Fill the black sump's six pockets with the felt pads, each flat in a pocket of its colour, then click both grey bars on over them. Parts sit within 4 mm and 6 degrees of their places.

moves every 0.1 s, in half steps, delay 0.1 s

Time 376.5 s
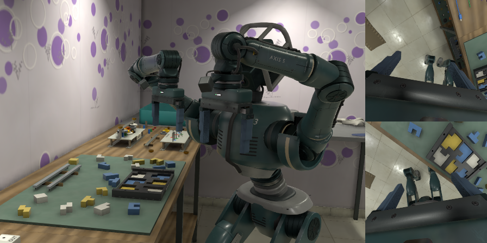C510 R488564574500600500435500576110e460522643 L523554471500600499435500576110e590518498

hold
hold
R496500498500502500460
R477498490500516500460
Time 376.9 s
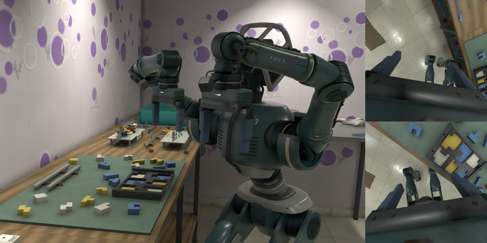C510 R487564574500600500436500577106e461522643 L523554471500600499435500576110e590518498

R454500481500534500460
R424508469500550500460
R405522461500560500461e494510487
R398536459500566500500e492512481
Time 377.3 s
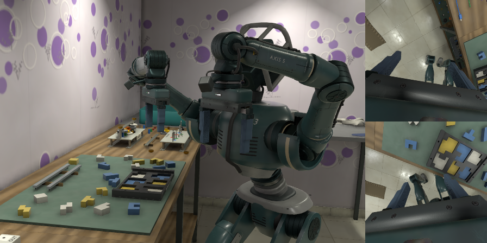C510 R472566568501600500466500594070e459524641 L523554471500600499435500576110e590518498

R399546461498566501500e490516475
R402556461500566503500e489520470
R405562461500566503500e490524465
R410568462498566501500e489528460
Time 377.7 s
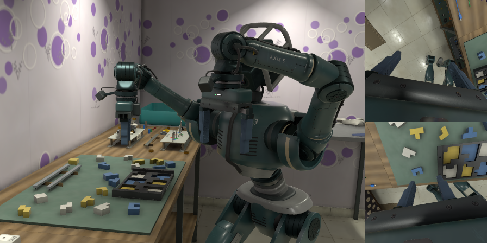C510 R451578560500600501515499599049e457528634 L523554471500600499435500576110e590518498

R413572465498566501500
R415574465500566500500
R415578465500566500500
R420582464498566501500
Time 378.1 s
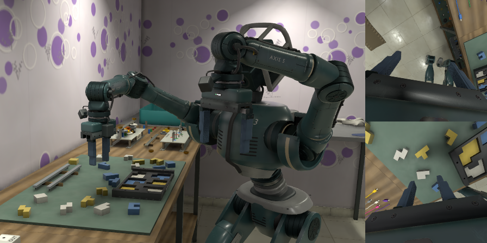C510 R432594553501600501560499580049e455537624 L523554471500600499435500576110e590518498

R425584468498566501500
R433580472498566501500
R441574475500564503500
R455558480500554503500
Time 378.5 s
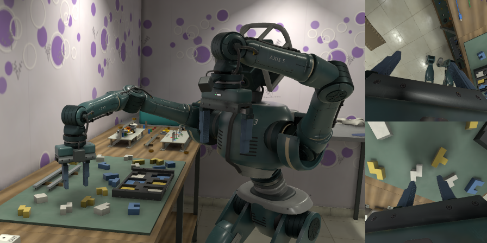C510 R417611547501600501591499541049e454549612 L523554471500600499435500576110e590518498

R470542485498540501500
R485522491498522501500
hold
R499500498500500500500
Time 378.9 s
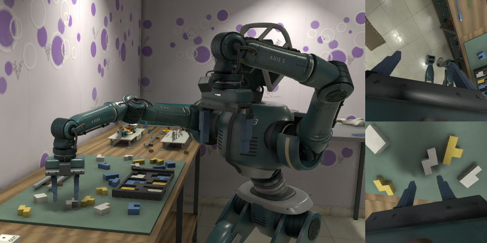C510 R413617545500600500597500523049e456554607 L523554471500600499435500576110e590518498

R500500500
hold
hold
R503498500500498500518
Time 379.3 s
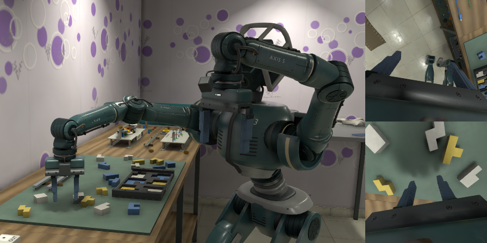C510 R413617545500600500597500523049e456555607 L523554471500600499435500576110e590518498

R518494501500486500500
R539488504500472500500
R565488507500458500500e491456540
R584494509500448500500
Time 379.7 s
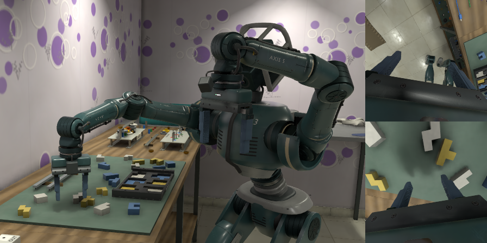C510 R421615546500600500591500542067e454549612 L523554471500600500435500576110e590518498

R587502509500444500500
R579506508500446497500
R561510505500454497500
R541512503500466500500
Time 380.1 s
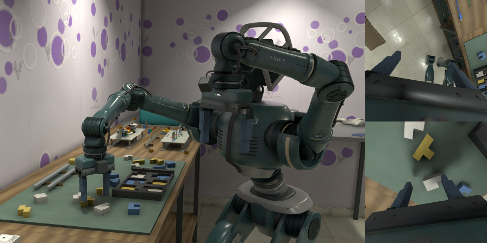C510 R438616547500600500568500574067e453544619 L523554471500600500435500576110e590518498

R520510502500482500500
hold
R500502500
hold
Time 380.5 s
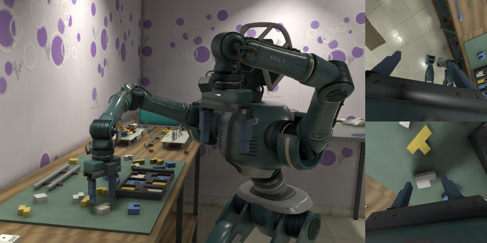C510 R440617547500600500562500579067e453545619 L523554471500600499435500576110e590518498

R500504500
R500518500502500499500
R497534500
R497530500
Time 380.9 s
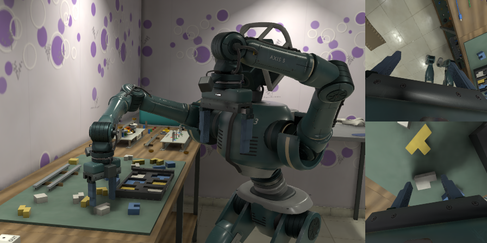C510 R440621547501600501562499579067e452547618 L523554471500600499435500576110e590518498

R500516500
R500504500
R500502500
R500500500500500500471
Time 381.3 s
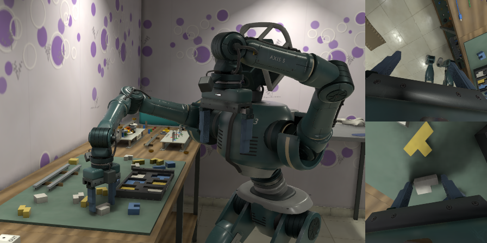C510 R440623547501600501562499579067e452548618 L523554471500600499435500576110e590518498

hold
hold
R500500500
hold
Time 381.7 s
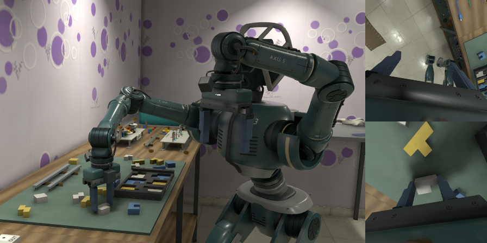C510 R440623547501600501562499579045e452548618 L523554471500600499435500576110e590518498

hold
R500500500
R500488500
R500474500
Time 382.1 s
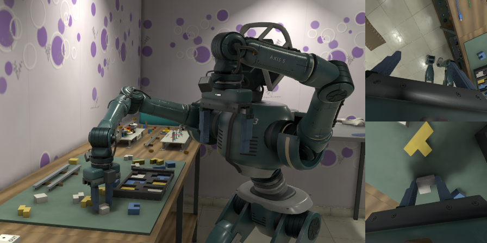C510 R440622547501600501562499579041e452547618 L523554471500600499435500576110e590518498

R500462500
R500462500
R500476500
R500490500
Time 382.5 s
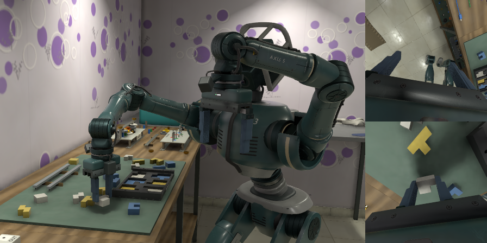C510 R440615547501600501562499579041e453544619 L523554471500600499435500576110e590518498

hold
hold
R510498512500478500500e500490510
R521494526500452500500
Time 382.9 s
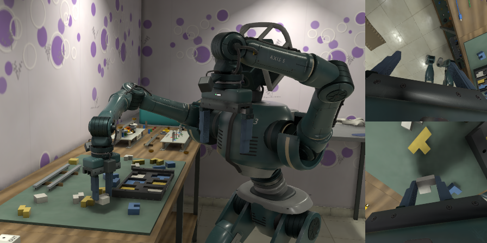C510 R441615548501600501556499583041e453543620 L523554470500600500435500576110e590518498

R535490541500432500500
R546492550502418499500
R550494555502412499500
R551496557500412500500e493494555
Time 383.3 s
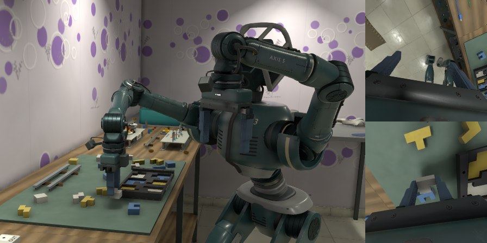C510 R450613559500600501502499600041e451542631 L523554471500600500435500576110e590518498

R551498557500412500500e496496552
R551498557502410499500e496502549
R551498557502410499500e496506549
R551500557502410499500e496506547
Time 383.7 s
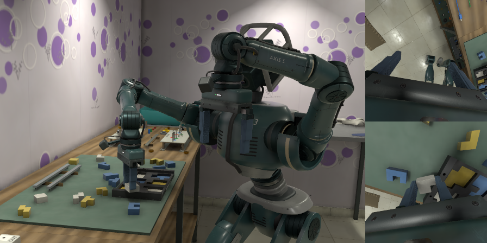C510 R461613571500600501439499579041e450542643 L523554471500600500435500576110e590518498

R547502552502410499500e497508541
R542504546502414499500e499510534
R533504535500428500500e500508528
R524504524500446500500
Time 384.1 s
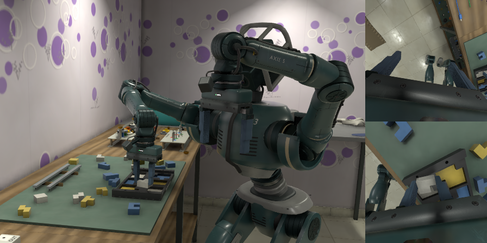C510 R471613581499600501404499528041e450544651 L523554471500600500435500576110e590518498

R513510513502470499500
R504514505
R500510500
hold
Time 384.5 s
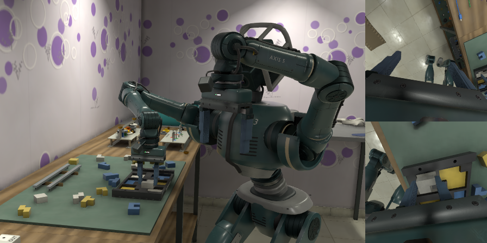C510 R472615582500600501401499515041e449545651 L523554471500600499435500576110e590518498

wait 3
R499502498
R497504500
R498506501
R501506502
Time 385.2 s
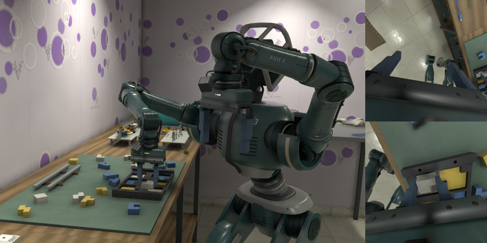C510 R472616582499600501401499515041e449546651 L523554471500600499435500576110e590518498

R500506500
R500506500
R500508500
R500506500
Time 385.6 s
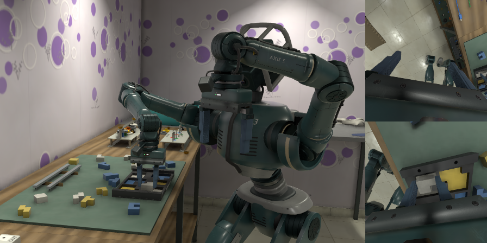C510 R472617582500600501401499515041e449546651 L523554471500600499435500576110e590518498

R500506500
R500506500
R500506500
R500506500
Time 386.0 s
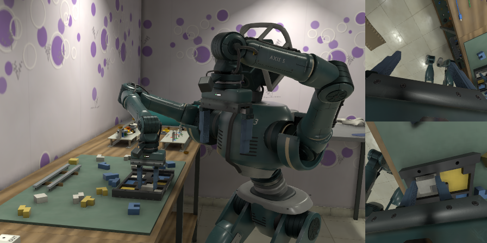C510 R472619582499600501401499515041e449547651 L523554471500600499435500576110e590518498

R500506500
R500506500
R500506500
R499508498
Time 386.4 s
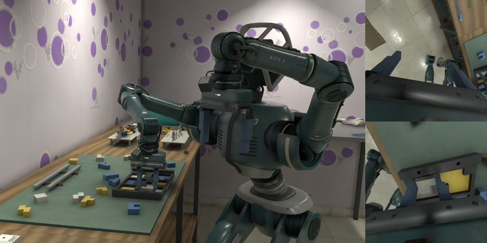C510 R472620582499600501401499515041e448548650 L523554471500600499435500576110e590518498

R499508498
hold
hold
hold
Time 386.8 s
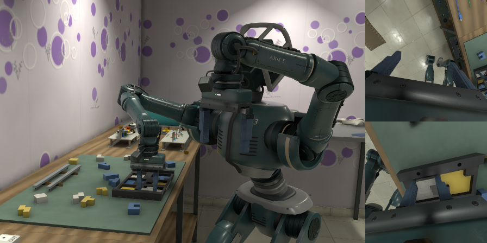C510 R472621582499600502401499515041e448548650 L523554471500600499435500576110e590518498

R500500500497500500516
hold
R500500500500500500500
hold
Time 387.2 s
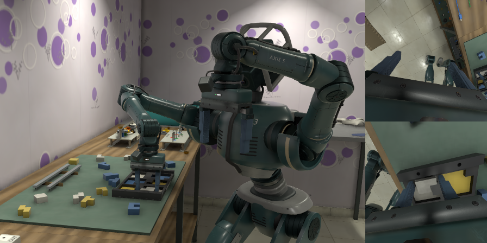C510 R472621582499600501401499515057e448548651 L523554471500600499435500576110e590518498

R500492500
R500474500
R493468498500512500465
R479478494500534500500e505484503
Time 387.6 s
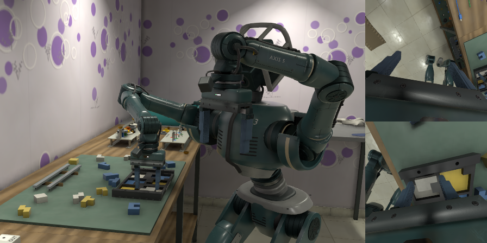C510 R471617582500600501402499519055e449547651 L523554471500600499435500576110e590518498

R462490487500556500500
R445492480500574500500
R436494478500584500500
R433496477500586500500e500494487
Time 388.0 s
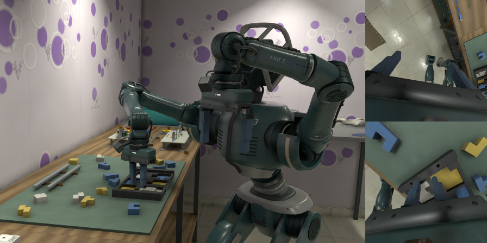C510 R460615578500600501424499565022e449545651 L523554471500600499435500576110e590518498

R433498477500586500500e500492484
R434498476498588501500e501496482
R434502476500588503500e500498477
R434502476500586503500e500498474
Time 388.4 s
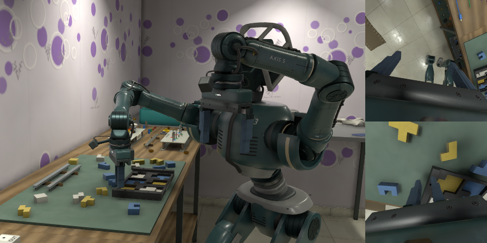C510 R446615573500600501480499598022e449544646 L523554471500600499435500576110e590518498

R436502478500586500500e500498472
R436500478500586500500
R433500477500588503500
R434504476500588503500
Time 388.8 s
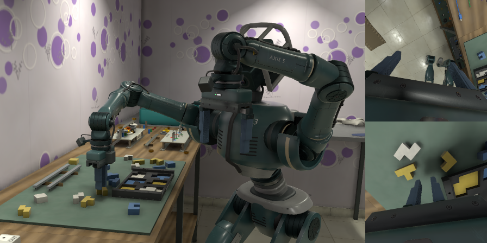C510 R431615569500600501544499590022e449545639 L523554471500600499435500576110e590518498

R438506478500586500500
R445508480500586500500
R453510484500578503500e504504463
R466508486500562503500
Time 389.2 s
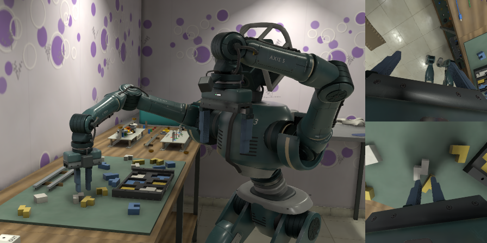C510 R419617564501600502589499546022e449547631 L523554471500600499435500576110e590518498

R478504492500540503500
R492504499500518500500
R497500500
hold
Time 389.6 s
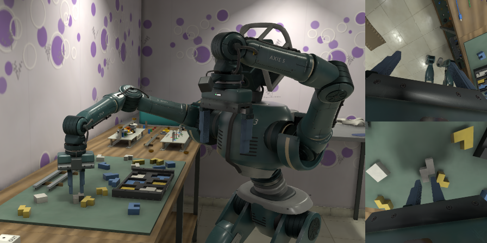C510 R417618563500600502596499528022e450547628 L523554471500600499435500576110e590518498

hold
R500510497
R499520496498500501500
R500524497
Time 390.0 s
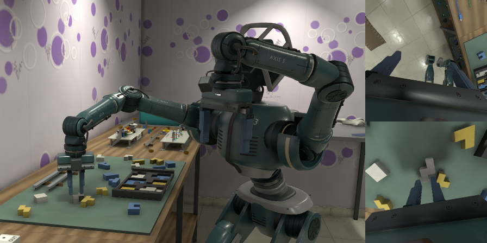C510 R416619563500600501596500529022e449548628 L523554471500600499435500576110e590518498

R500522500
R500516500
R500510500500500500488
hold
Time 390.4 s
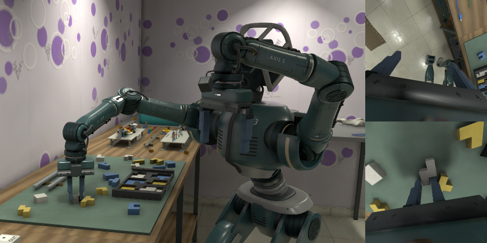C510 R416623563500600501596500528019e449550628 L523554471500600499435500576110e590518498

hold
hold
R500496500
R500472500
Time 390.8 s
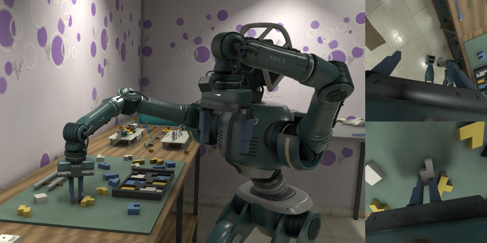C510 R417623563500600501596500529013e449550628 L523554471500600499435500576110e590518498

R503448500500504500500
R519456511500522500500
R539480525500544500500e497484541
R558490540500564500500
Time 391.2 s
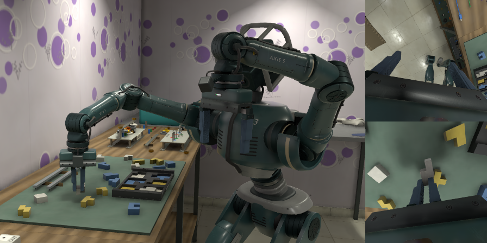C510 R421615565500600501599500512012e449545633 L523554470500600500435500576110e590518498

R576490552500580500500
R585492555500586500500e503484574
R586494556500588500500e504494572
R586496556502588499500e506496565
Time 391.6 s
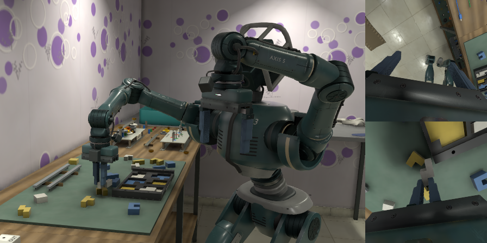C510 R438613577499600501588501452012e450542648 L523554471500600500435500576110e590518498

R586496556502588499500e506504562
R585498555500586500500e510502556
R585500555500586500500
R579500550502588499500e507510543
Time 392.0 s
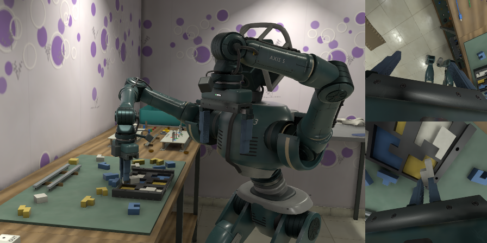C510 R457613588499600501541501409012e453541661 L523554471500600500435500576110e590518498

R569502544502586499500
R553504534502572499500
R537506524502554499500
R520510512502530499500
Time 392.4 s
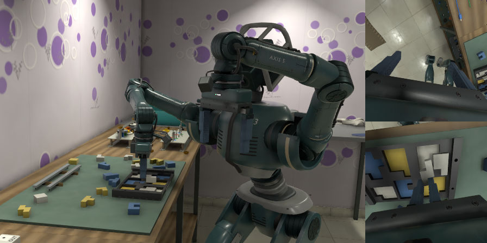C510 R469613596500600501489501401012e454543667 L523554471500600500435500576110e590518498

R507514505
hold
hold
R499500498
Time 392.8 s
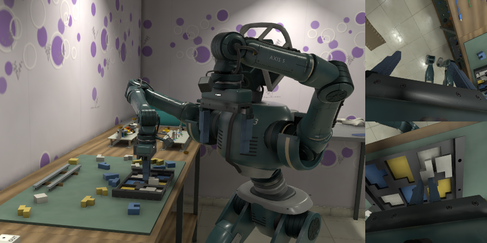C510 R470615596500600502485502401012e453544667 L523554471500600499435500576110e590518498

hold
hold
R500504500497500500500
R497506500
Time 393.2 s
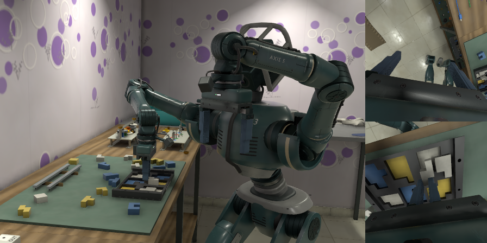C510 R470615596500600501485501401012e453544667 L523554471500600499435500576110e590518498

R497510500497498500500
R499510498
R500512500
R500512500
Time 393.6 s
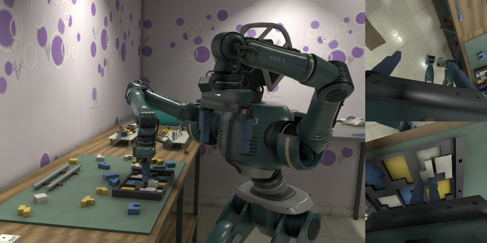C510 R469618596500600500486500401012e453545668 L523554471500600499435500576110e590518498

R500512500
R500510500
R500510500e496512498
R497508500e496516501
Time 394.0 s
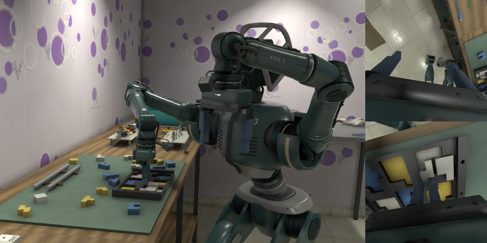C510 R469620596500600500486500401012e452547667 L523554471500600499435500576110e590518498

R496506501e497514503
R497506500
R500506500
hold
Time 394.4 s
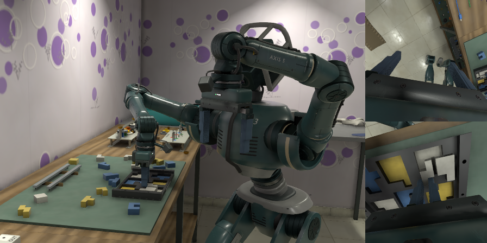C510 R469621596500600500486500401012e452549667 L523554471500600499435500576110e590518498

hold
hold
R500500500500500500509
hold
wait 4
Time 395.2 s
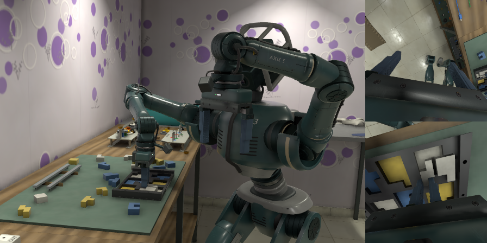C510 R469622596500600500486500401021e452549667 L523554471500600499435500576110e590518498

R500490500
R500474500
R496468511500506500527
R490478536500520500500
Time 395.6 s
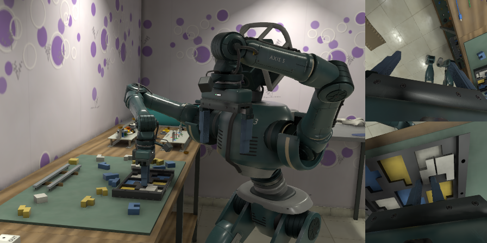C510 R469618596500600500485500401026e453548669 L523554471500600500435500576110e590518498

R482488566500534500500
R474490598500544500500
R469492618501552502500
R468496623503554500500
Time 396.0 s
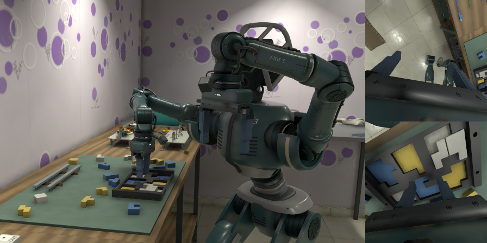C510 R464615613500600499459499409048e463562692 L523554471500600500435500576110e590518498

R467498624502554499500
R467500624502554499500e604596578
R468502626503554500500e604562562
R467502627503554500500e604524552
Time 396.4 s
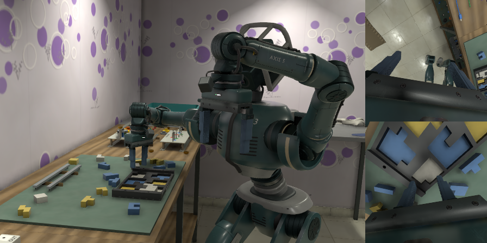C510 R458615640501600499426500433048e485582710 L523554471500600500435500576110e590518498

R467500627503554500500e602494546
R465500626503554500500e589468536
R465502626503552500500e581452530
R465502626503552500500e569436522
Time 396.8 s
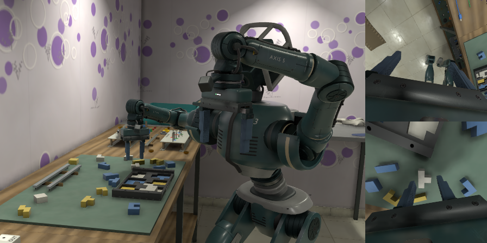C510 R451615668501600500405501467048e506577718 L523554471500600500435500576110e590518498

R466502623503554500500e553438514
R467506612501554502500
R472508592501550502500
R478508572503540500500
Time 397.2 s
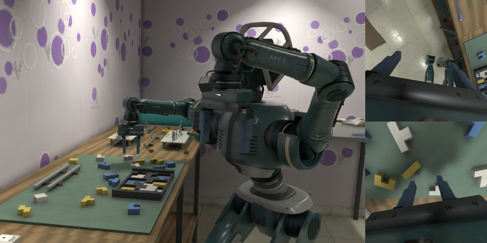C510 R445616693501600500400501507048e514569720 L523554471500600499435500576110e590518498

R486506547503526500500
R494504521
hold
hold
